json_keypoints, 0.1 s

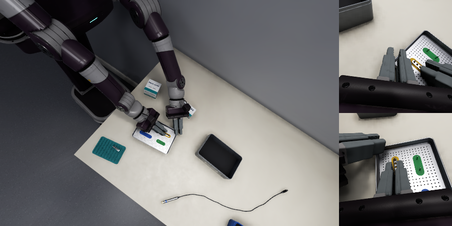R 685 -36 22, 79 22 -57, 27 -96 0, 8. L 735 12 31, 65 -50 -57, -61 -79 0, 10. Camera 742 -214 726, -13 35 -93, 73 66 15
{"right": {"points": [590.0, -62.2, 91.1, 681.1, -22.6, 22.3, 688.4, -49.1, 22.3]}, "left": {"points": [656.8, 71.6, 99.8, 725.5, -0.2, 30.8, 743.8, 23.5, 30.8]}}

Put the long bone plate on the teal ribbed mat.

{"right": {"points": [590.4, -62.1, 92.3, 681.3, -22.6, 23.2, 688.5, -48.7, 23.2]}, "left": {"points": [657.1, 70.7, 99.3, 726.5, -0.2, 30.2, 743.5, 22.0, 30.2]}}
